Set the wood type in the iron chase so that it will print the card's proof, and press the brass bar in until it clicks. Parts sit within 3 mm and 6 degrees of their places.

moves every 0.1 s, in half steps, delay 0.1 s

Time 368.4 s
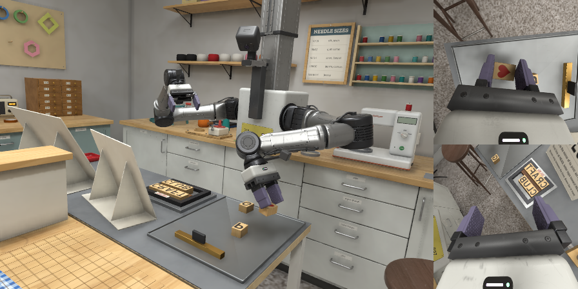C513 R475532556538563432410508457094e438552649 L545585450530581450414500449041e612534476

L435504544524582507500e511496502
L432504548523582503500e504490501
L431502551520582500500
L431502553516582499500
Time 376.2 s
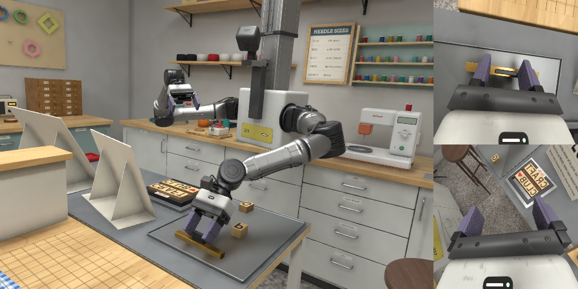C513 R475532556538563432410508457094e438552649 L496598421456571445421500562053e589542476

hold
L500500500500500500469
hold
hold
hold
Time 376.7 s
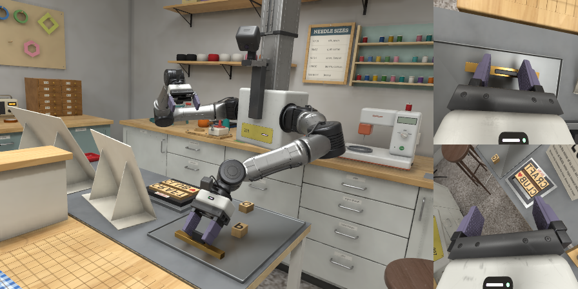C513 R475532556538563432410508457094e438552649 L496598421456571444421500562045e589542476

hold
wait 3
L500494500
L500486500
L500468500
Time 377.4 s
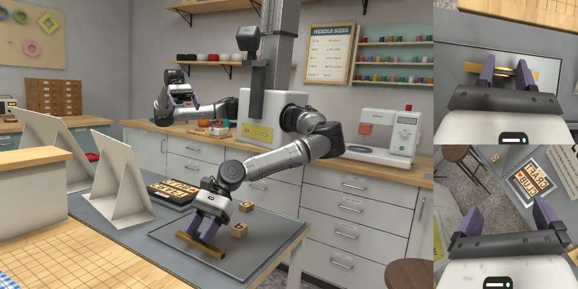C513 R475532556538563432410508457094e438552649 L496598421456571445421500562040e589542476

L500452500
L498440502
L496442511e508468500
L493452534
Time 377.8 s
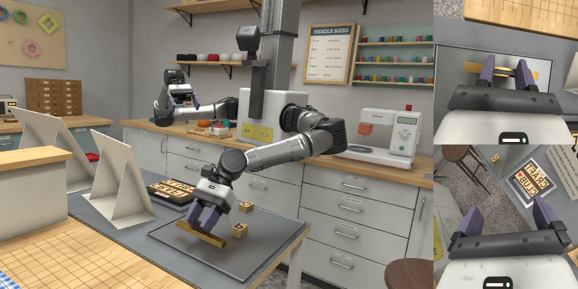C513 R475532556538563432410508457094e438552649 L496588421456571444421500562040e591537476

L490470561
L484486593
L479496617500498500500
L476498631e484494501
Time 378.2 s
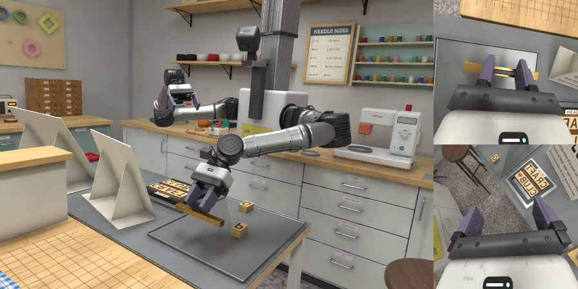C513 R475532556538563432410508457094e438552649 L494583433456571444421500562040e593535476

L474500634e476488503
L474500634
L474502634
L474502636502498498500
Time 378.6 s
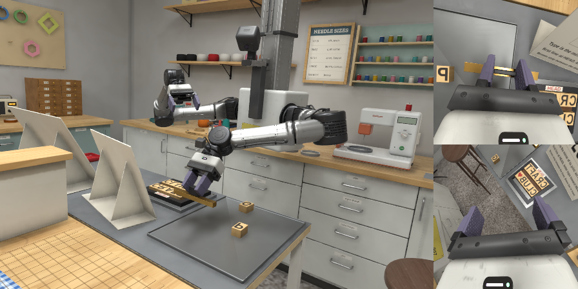C513 R475532556538563432410508457094e438552649 L490582460457570444421500561040e589533476

L474502636e429496514
L472502636500498500500e424492517
L474504634e413494526
L477512627
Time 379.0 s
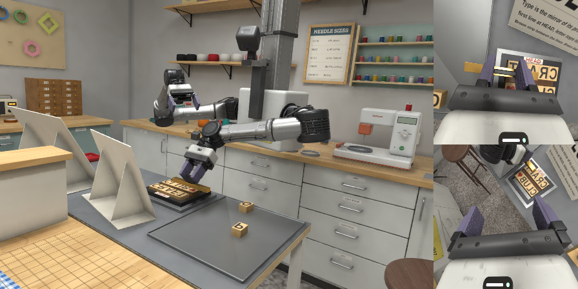C513 R475532556538563432410508457094e438552649 L484582491457570443420500560040e571532480

L480522612
L484526583
L488528553
L495520526
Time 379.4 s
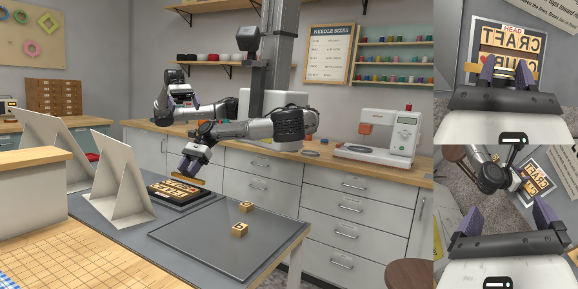C513 R475532556538563432410508457094e438552649 L480586511458570443420500560040e560535485

L500512508
hold
hold
hold
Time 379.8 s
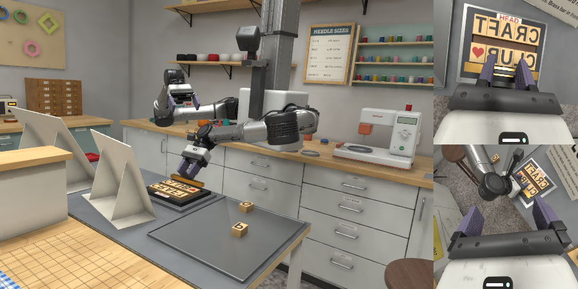C513 R475532556538563432410508457094e438552649 L480589514458571443420500560040e557537486

L500504500500498500500
L500508500
L500512500
L500514500
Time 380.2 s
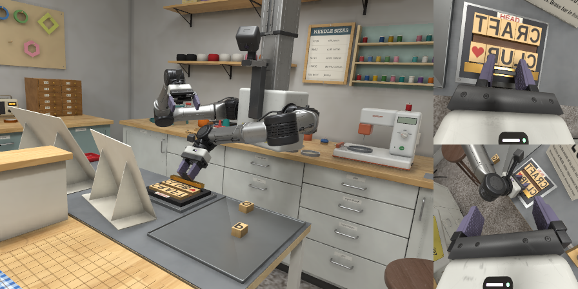C513 R475532556538563432410508457094e438552649 L480591514458571443419500559040e557538486

L498510498
L497504496e500494500
L497504496
L500508498
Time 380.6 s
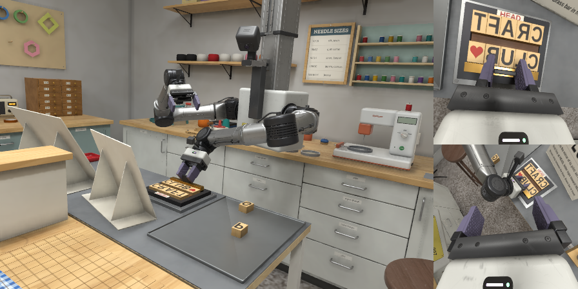C513 R475532556538563432410508457094e438552649 L479592514458571443419500559040e556538486

L500516500
L500518500
L500516502
L503510504
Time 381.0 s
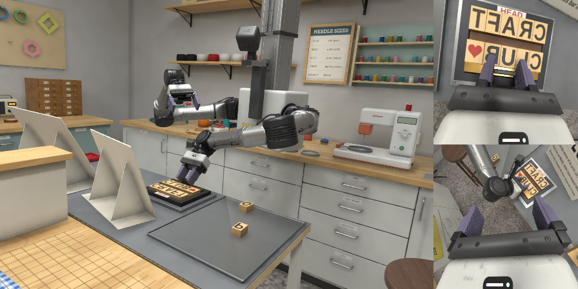C513 R475532556538563432410508457094e438552649 L480595514458571443419500559040e556540487

hold
L502502502
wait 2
L502506502
L503510504
L503516504
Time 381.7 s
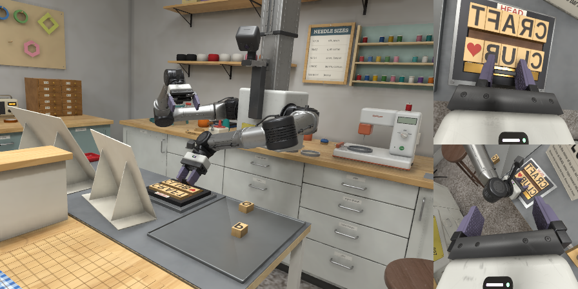C513 R475532556538563432410508457094e438552649 L480596514458570443419500559040e556541487

L503522504
L503526504
L503528504
L503528504
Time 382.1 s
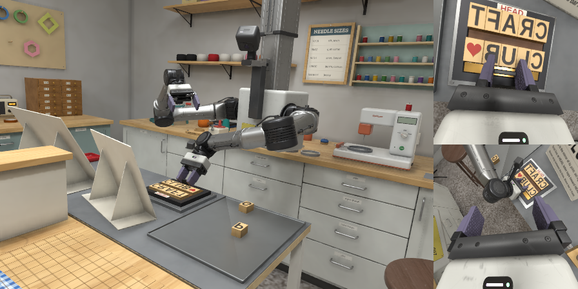C513 R475532555538563432410508457094e438552649 L480596514458570442419500559040e556541487

hold
L503526504
L502522502
L500512502
L500504500
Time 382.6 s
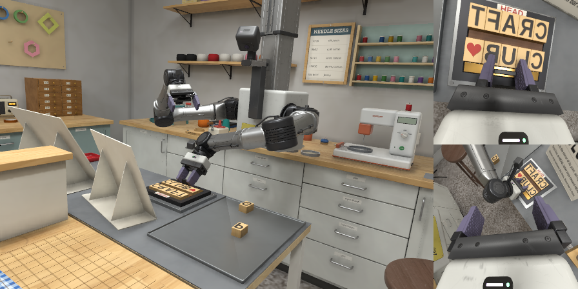C513 R475532555538563432410508457094e438552649 L480596514458570442419500559040e556541487

L500498500
L500496500
hold
hold
hold
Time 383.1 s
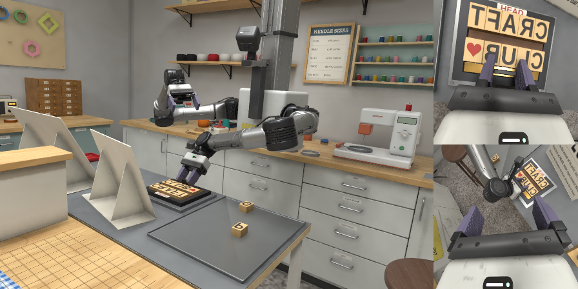C513 R475532556538563432410508457094e438552649 L480596514458570443419500559040e556541487

L500496500502500498510
hold
hold
L500496500
hold
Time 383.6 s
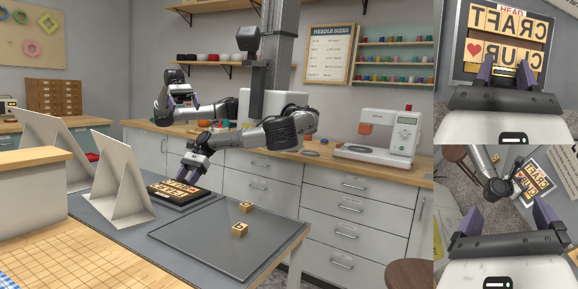C513 R475532556538563432410508457094e438552649 L479595514458571443419500559050e556541487

L500502500500500500500
hold
hold
L500496500500500500540
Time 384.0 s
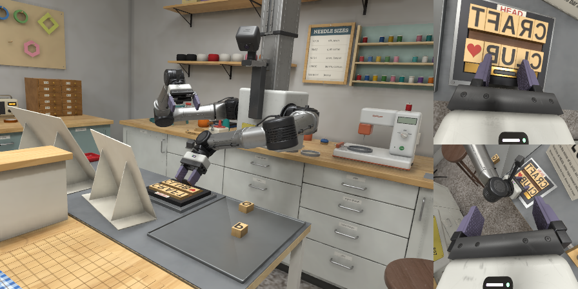C513 R475532556538563432410508457094e438552649 L479596514458571443419500559050e556541487

L500484500500500500540
Re500502500 L502458500500500500540e504470497
L502432498500500500540e506454499
L505404495500500500533e515444495
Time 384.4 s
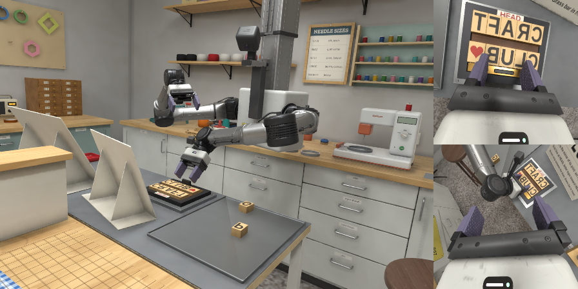C513 R475532556538563432410508457094e438552649 L480590514458571443419500559066e557538486

L509390492e523438493
L513394491e525440495
L513416491e522454498
L509446494e514472499
